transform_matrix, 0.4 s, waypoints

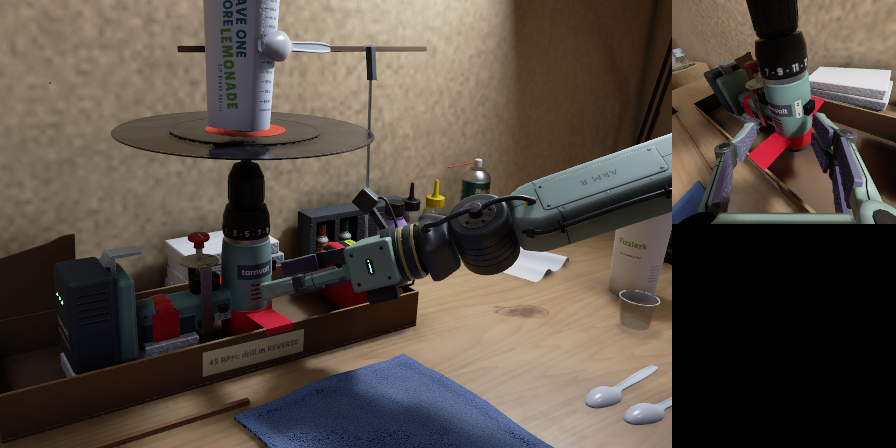R 600 603 89, 4 93 -36, 98 -11 -18, 69. Camera -127 414 412, 94 17 -31, 19 -98 4
matrix: 0.203 0.978 0.036 0.600 0.348 -0.107 0.931 0.603 0.915 -0.176 -0.362 0.089; gripper: 0.069

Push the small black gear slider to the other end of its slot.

matrix: 0.247 0.966 0.076 0.598 0.407 -0.175 0.897 0.607 0.880 -0.190 -0.436 0.074
